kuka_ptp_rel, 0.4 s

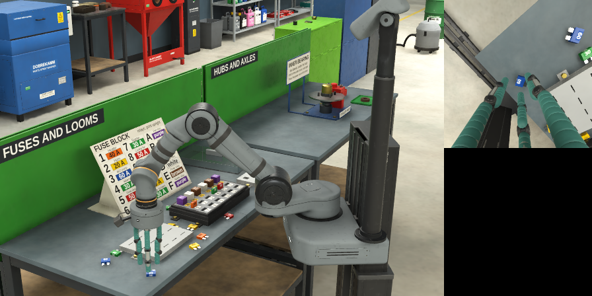R joints -21 26 38 105 -11 42 102, 585 27 871, 1 0 -100, 89 -46 1, 45. Torso joints 752. Base. Camera 426 1730 1875, -4 -94 -35, -100 4 0

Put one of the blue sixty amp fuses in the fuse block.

PTP_REL {A1 -0.04, A2 -0.24, A3 0.84, A4 -0.79, A5 -0.44, A6 0.33, A7 0.44}
